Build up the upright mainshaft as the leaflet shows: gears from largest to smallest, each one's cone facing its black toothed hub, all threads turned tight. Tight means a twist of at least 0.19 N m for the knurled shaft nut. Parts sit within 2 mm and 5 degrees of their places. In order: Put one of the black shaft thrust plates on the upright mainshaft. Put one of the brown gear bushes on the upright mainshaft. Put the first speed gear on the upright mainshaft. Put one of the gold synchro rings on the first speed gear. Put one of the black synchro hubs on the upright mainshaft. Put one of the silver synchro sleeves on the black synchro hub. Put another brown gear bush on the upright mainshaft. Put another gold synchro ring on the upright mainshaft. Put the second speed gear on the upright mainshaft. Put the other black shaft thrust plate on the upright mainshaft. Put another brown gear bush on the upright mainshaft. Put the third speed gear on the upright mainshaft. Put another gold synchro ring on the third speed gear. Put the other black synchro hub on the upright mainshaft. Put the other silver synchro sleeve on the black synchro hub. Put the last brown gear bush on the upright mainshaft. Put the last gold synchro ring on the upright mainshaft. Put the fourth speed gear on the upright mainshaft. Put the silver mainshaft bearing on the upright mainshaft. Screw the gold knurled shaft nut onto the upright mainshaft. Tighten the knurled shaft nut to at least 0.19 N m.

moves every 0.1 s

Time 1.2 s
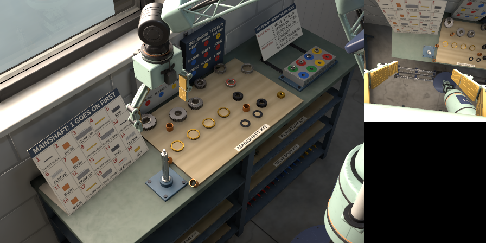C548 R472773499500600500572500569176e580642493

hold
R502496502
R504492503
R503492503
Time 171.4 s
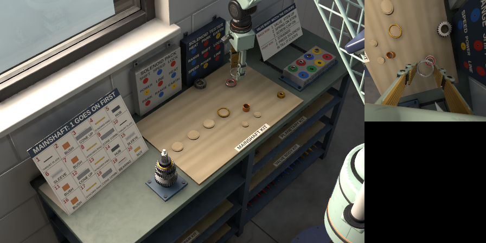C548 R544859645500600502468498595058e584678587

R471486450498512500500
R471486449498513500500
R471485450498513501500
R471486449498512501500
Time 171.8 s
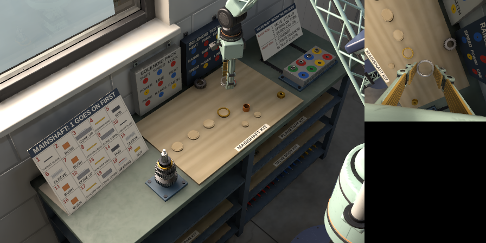C548 R533853624500600502485498599058e578671573

R471485449498512500500
R471486449498512500500
R471485449498512500500
R471486449498512501500
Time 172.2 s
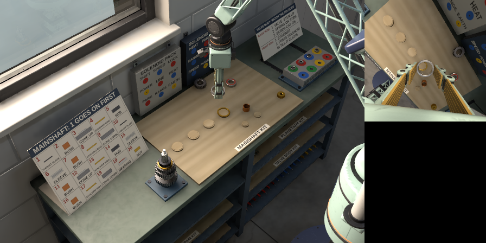C548 R522847603501600502502498600058e572665558

R470486449498513501500
R470485450498513501500
R471486450498512500500
R471485449498512500500
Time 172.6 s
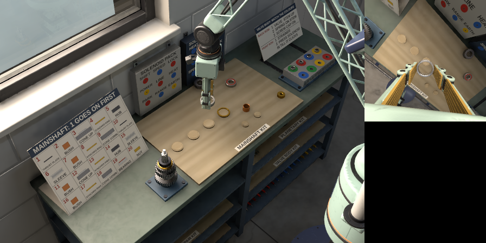C548 R510841583501600502521498598058e568661544

R470486449498512501500
R470486449498512501500
R470486449498512501500
R471485449498512501500
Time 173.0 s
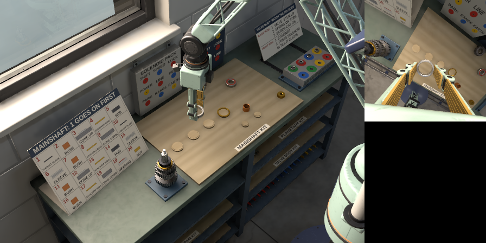C548 R498835562501600502537498593058e564658530

R471485450498512501500
R470485449498513501500
R470486449498513500500
R470486449498512500500
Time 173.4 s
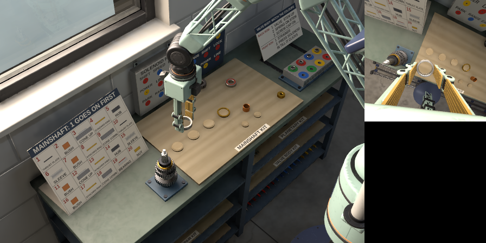C548 R487829541501600502553498584058e562656517

R469487449498512501500
R470490449498512501500
R473495454499511501500
R478500462499509501500
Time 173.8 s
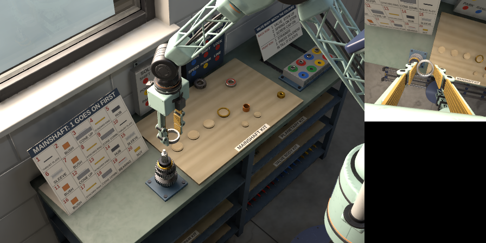C548 R476825521501600502567498574058e558657505

R484504473498506501500
R489504483498504501500
R493504490
R496503494499502501500
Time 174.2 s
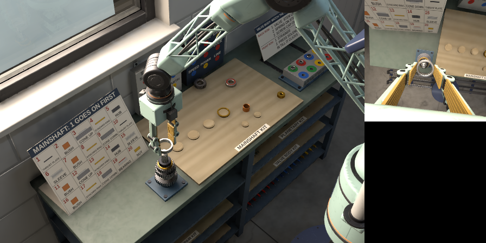C548 R471826512501600501572499570058e554659501

hold
hold
hold
R499509500
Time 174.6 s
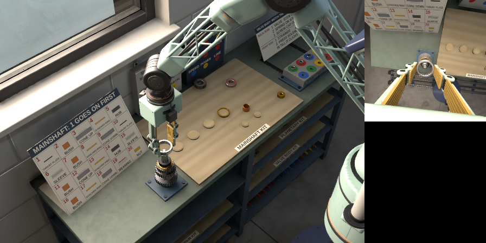C548 R471827512500600500573500569058e554659501

R499520500
R499532500
R500535499
R500529499
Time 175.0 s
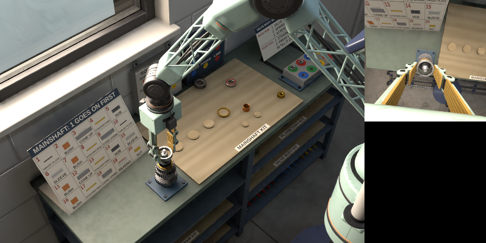C548 R470838512501600500573500569058e548665502

R500520500
R501513500
R501512500
R500510500
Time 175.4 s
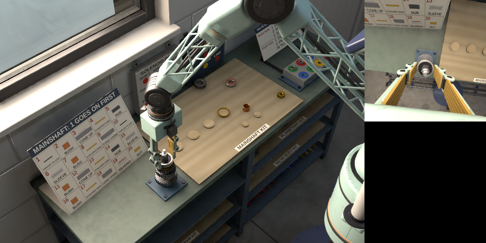C548 R470845512500600500573500569058e544668502

R500507500
hold
R500502500
hold
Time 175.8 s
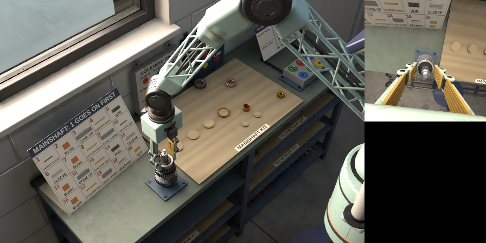C548 R470847512500600500572500569058e543669502

hold
R500501500500500500513
hold
hold
hold
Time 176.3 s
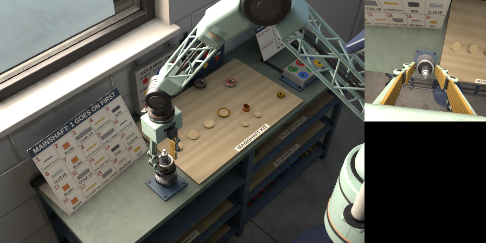C548 R470847512500600500572500569072e543670502

hold
hold
R500489500
R500476500
R500459501
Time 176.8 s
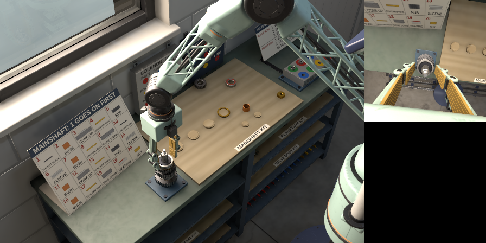C548 R470843512500600500572500569072e545667502

R503450503
R512452514
R523461526
R532481538
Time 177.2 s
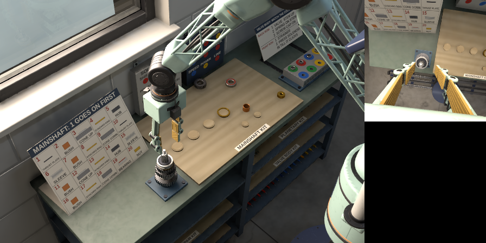C548 R475824517499600500572500569072e558656503

R538497542500500499475
R540509545
R539515545
R539518544
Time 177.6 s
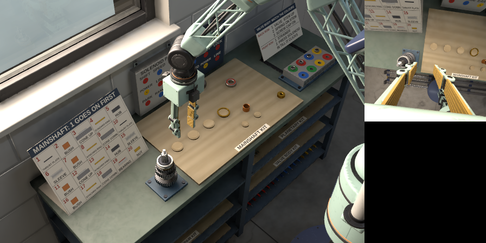C548 R490825534499600499572501569053e566652514

R539521543
R538522543
R538522543
R538522543
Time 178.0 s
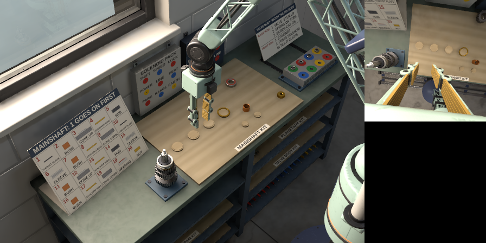C548 R505834552499600499572502569047e569653526

R538522543
R538523543
R539523543
R539523543
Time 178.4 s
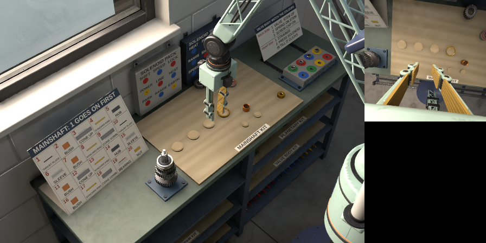C548 R520843570499600499572502569047e572656539

R539523543
R538523542
R538522543
R538522543
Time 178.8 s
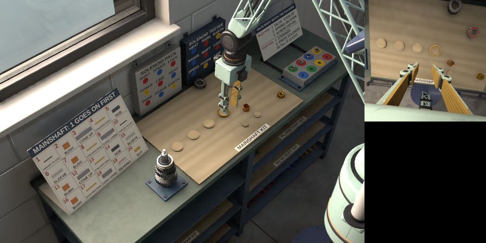C548 R536852587499600499572502569047e576661555

R538524543
R537524541
R535525538
R527523530
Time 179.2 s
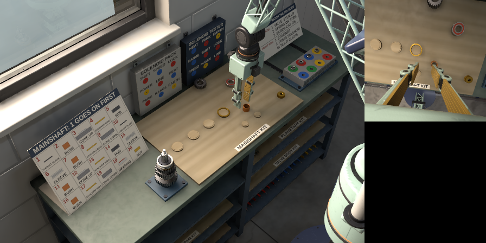C548 R550861604499600499572502569047e581667571

R518521520
R508516511
R504512504
hold
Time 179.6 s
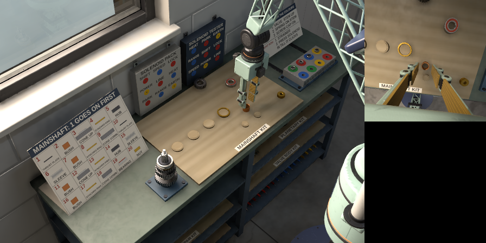C548 R555868609499600499572501569047e582673578

hold
R500500501
hold
hold
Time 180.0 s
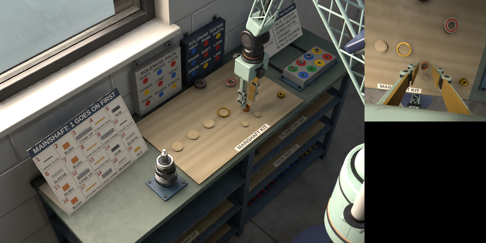C548 R555868610500600500572500569047e581673578

hold
R500509500
R499518500
R499520500
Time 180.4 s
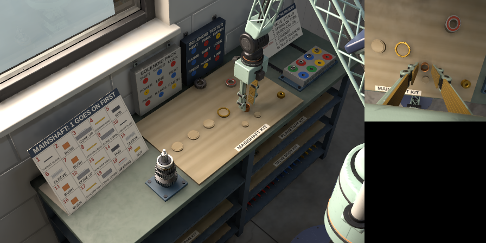C548 R555873609500600500572500569047e579675580

R500514500500499500500
hold
R500503500500500500500
hold
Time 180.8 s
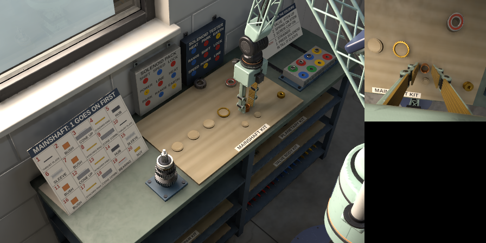C548 R555875609500600500572500569047e578678582

R500500500500500500476
hold
hold
hold
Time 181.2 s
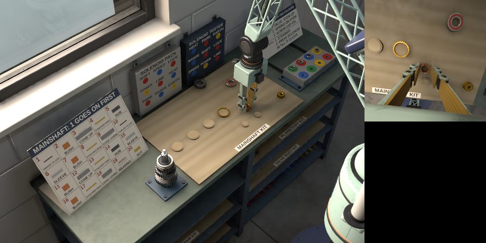C548 R555876609500600500572500569030e578678582

hold
hold
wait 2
R499490500500500500490
R498479497
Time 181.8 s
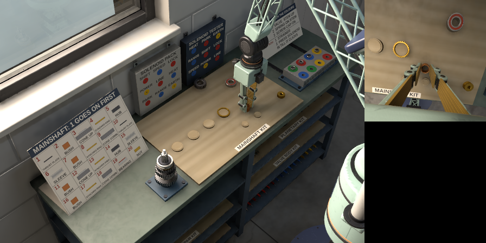C548 R555875610500600500572500569030e578678581

R490468488
R480465478
R471468468
R467473462
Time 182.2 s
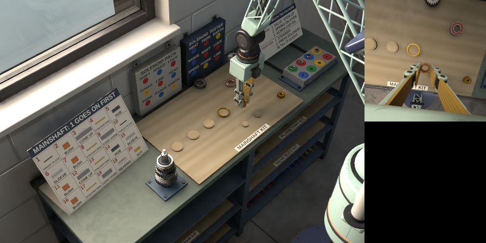C548 R548861602500600501572499569029e579667568

R464478460
R464478458
R464478459
R463478459
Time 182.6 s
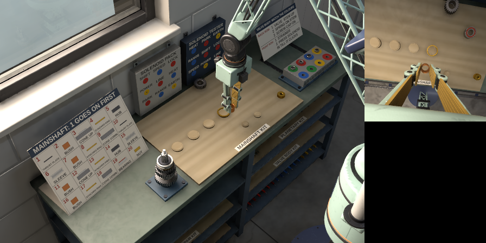C548 R534852585501600502572498569029e573661552

R463478459
R464478459
R463478459
R464478459
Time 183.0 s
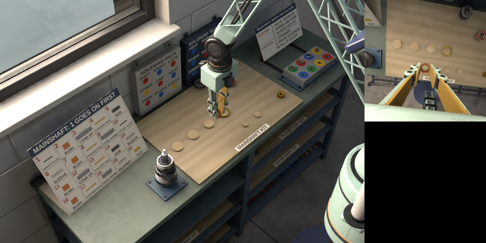C548 R519842568501600502572498569029e570656537

R463478459
R463478459
R463478459
R463478459
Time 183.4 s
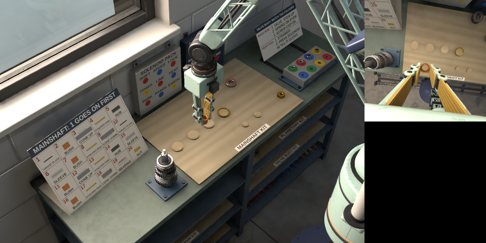C548 R505833552501600502572498569029e568653524

R463478458
R464478458
R463478459
R463478459
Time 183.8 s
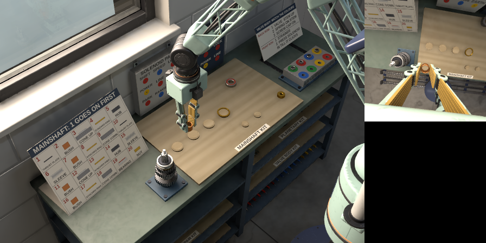C548 R490824535501600502572498569029e566652512

R462483458
R463489458
R467500464
R473510471
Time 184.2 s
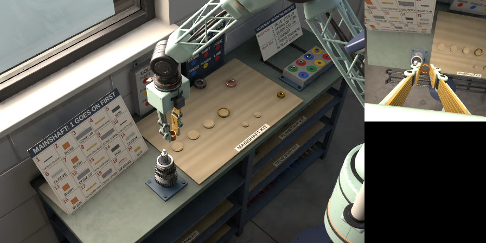C548 R476819518501600501572498569029e561655503

R482515481
R489512489
R495508495
R497506497
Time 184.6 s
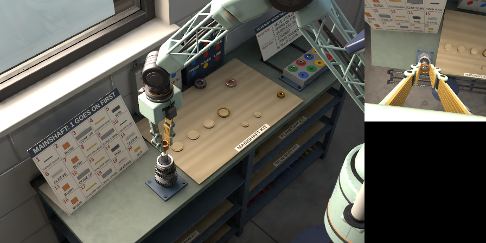C548 R470824512501600500572499569029e555658501

hold
hold
hold
R500509500
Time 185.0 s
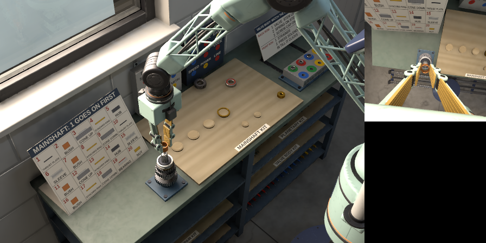C548 R470825512500600500572500569029e555659501

R501517500
R500520501
R500515501
R500513500
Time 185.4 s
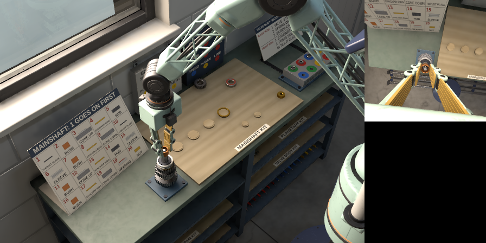C548 R470832512500600500572500569029e551662501

R500514500
R500518500
R500520500
R500517500
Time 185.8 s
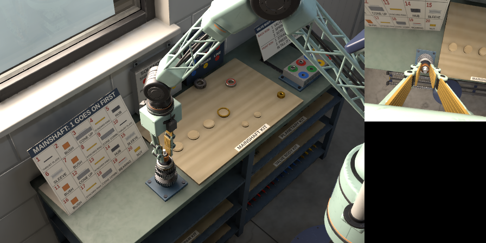C548 R470839512500600500572500569029e547665502

R500510500
hold
hold
hold
R500501500500500500513
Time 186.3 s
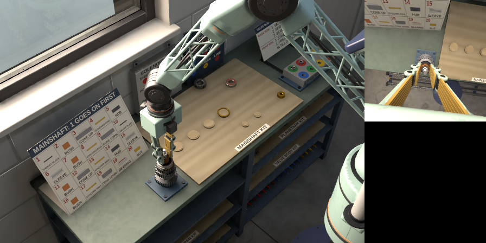C548 R470841512500600500572500569029e546666502

hold
hold
hold
hold
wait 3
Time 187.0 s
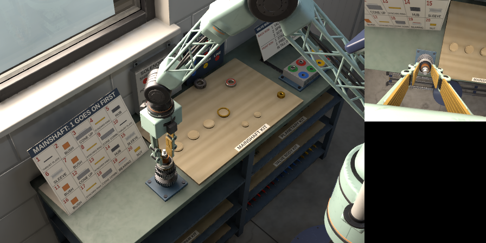C548 R470841512500600500572500569043e546666502

R500489500500500500531
R501477501
R504461505
R508455513
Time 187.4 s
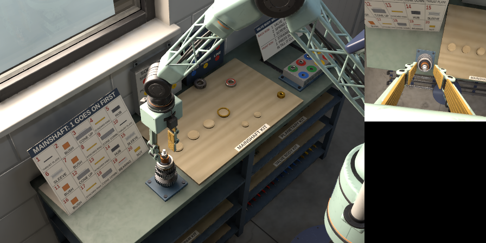C548 R471833512500600500572500569069e551662502

R518464527
R527480541
R532500549
R533510550
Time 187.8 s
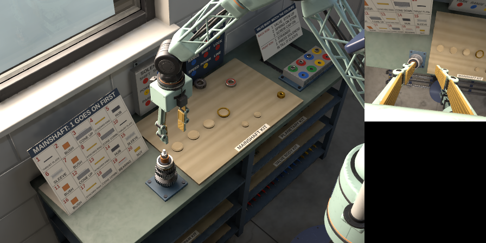C548 R480823527499600500572501569074e562655509

R532518548
R531522547
R531525547
R531526546
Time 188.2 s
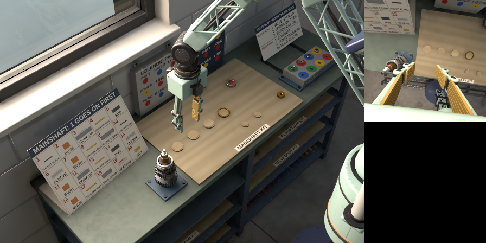C548 R493831547499600499572501570074e564656522

R531526546
R531527546
R530527546
R530526546
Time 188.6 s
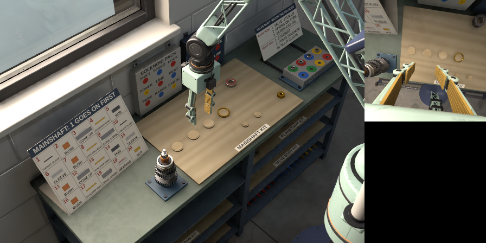C548 R505842565499600498572502569074e565660536

R531526546
R531527546
R531527546
R530527546
